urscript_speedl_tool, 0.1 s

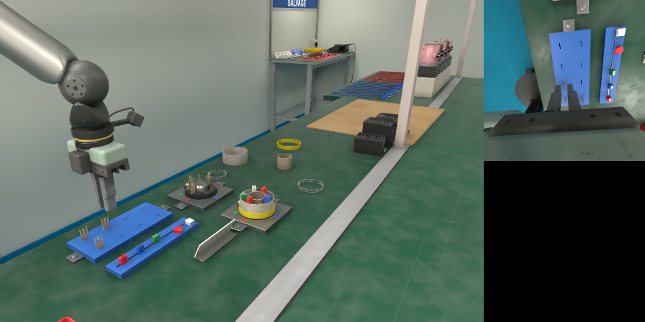R -262 322 597, 1 100 0, 82 0 -58, 12. Base. Camera 386, -1 37 93, 100 1 0

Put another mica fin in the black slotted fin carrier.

speedl(in_tool([-0.025, -0.016, 0.050, 0.03, -0.02, -0.01]), a=5)
rq_move(228)
set_base([0.000, 0.000, 0.00])
